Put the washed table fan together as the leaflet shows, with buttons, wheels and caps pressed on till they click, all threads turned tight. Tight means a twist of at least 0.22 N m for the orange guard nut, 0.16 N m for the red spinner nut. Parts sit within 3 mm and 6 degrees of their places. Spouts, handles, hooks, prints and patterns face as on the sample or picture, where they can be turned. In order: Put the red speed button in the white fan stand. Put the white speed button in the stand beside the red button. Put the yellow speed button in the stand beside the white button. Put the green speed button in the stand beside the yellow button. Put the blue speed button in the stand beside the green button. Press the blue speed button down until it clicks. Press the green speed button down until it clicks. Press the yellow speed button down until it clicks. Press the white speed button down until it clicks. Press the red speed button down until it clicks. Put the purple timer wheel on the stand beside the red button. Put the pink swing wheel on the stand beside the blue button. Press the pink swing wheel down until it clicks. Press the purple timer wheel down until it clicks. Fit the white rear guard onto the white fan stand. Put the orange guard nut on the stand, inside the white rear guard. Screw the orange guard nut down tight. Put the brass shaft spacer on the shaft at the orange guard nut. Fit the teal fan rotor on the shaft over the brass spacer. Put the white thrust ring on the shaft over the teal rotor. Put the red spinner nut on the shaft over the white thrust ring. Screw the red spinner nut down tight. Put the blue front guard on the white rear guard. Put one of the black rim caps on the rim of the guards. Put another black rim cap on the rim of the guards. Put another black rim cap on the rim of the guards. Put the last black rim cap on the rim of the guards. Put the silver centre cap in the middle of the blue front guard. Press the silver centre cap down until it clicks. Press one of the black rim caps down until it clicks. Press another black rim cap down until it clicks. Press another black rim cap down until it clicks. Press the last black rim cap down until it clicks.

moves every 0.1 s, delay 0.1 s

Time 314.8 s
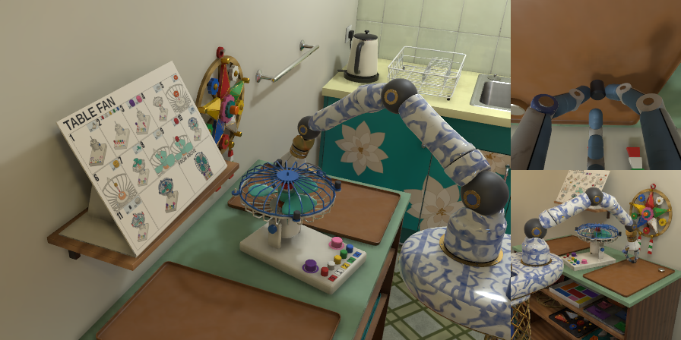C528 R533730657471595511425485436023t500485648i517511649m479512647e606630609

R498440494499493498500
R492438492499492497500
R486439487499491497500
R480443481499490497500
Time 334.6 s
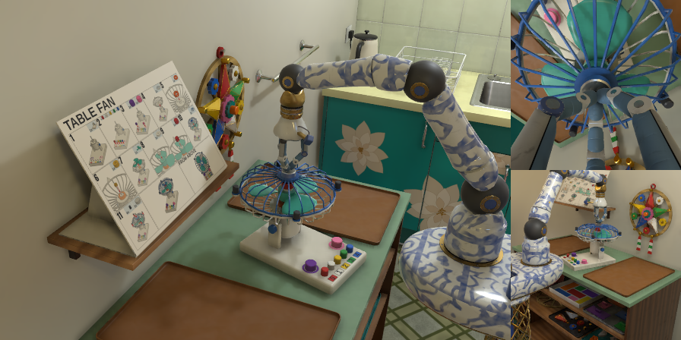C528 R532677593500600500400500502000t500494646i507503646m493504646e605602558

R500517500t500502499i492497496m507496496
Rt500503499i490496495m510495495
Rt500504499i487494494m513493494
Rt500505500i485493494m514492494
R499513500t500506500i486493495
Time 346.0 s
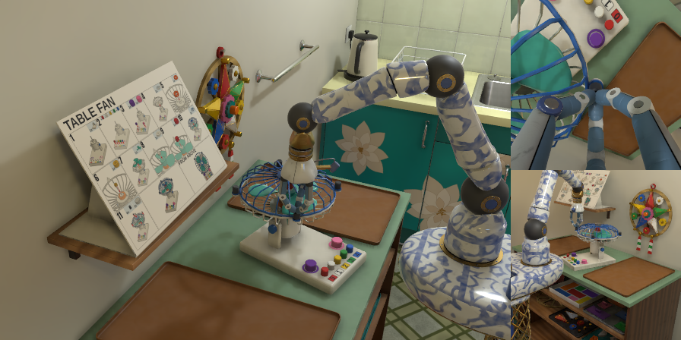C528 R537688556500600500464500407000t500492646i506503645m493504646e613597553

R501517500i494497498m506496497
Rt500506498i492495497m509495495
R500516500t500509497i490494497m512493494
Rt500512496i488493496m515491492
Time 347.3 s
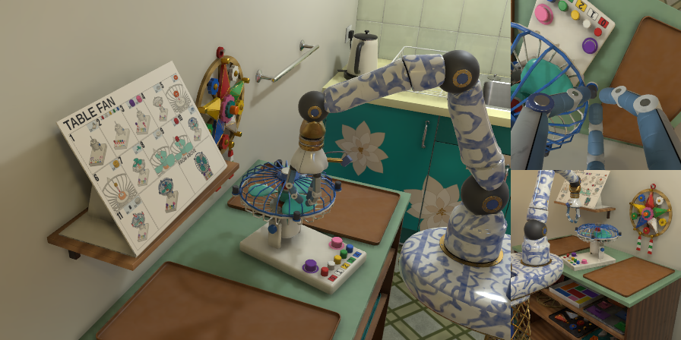C528 R544679553499600500440500420018t500482646i513509646m485508646e622593551

R518489492500515499500t500484500i517509500m484510500
R509494495500508500500t500483500i517509500m484510500
Rt500483500i516509500m484510500
Rt500483500i516509500m484509500
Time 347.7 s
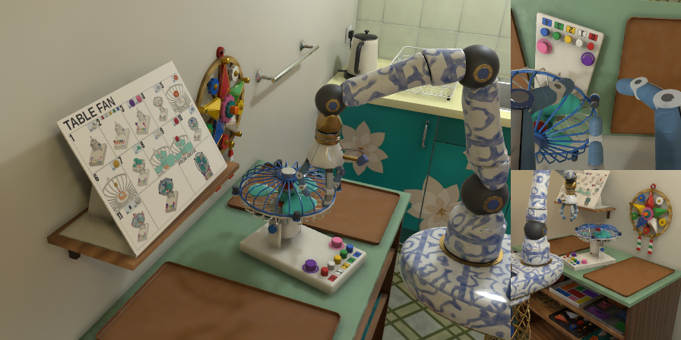C528 R552674550499600500422499437063t500460647i533519647m466520647e630590550

Rt500483500i516509500m484509500
Rt500482500i516509500m484509500
Rt500482500i516509500m484509500
Rt500485500i516509499m484509499
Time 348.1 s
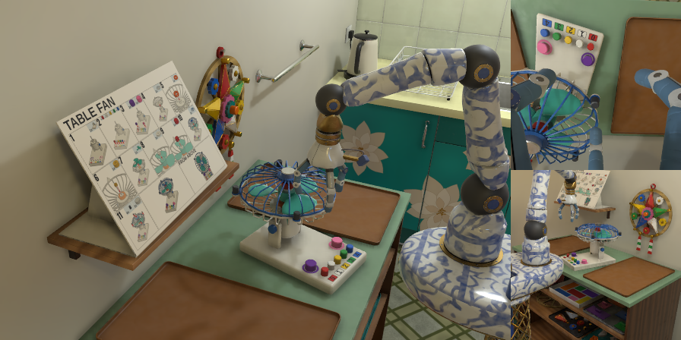C528 R552674550499600500422500437108t500438647i553530647m446531647e630590550

Rt500486499i513508499m488507499
hold
hold
Rt500499500
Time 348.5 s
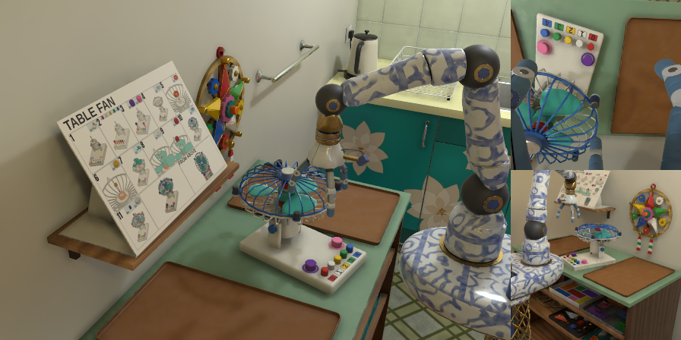C528 R552674550499600500422500437142t500419646i570541646m429541646e630590550

hold
hold
hold
hold
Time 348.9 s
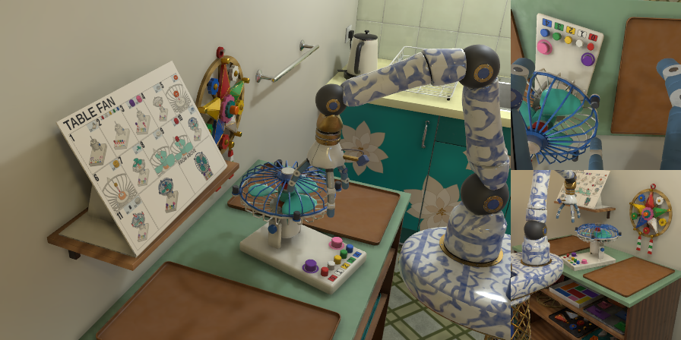C528 R552674550499600500422500437142t500418646i571541646m429541646e630590550

hold
hold
hold
hold
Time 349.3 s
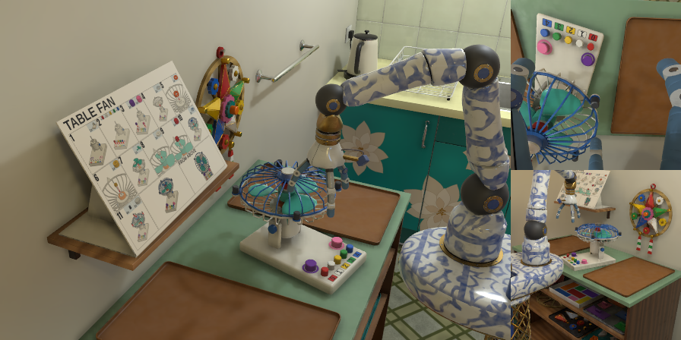C528 R552674550499600500422500437142t500418646i571541646m429541646e630590550

done
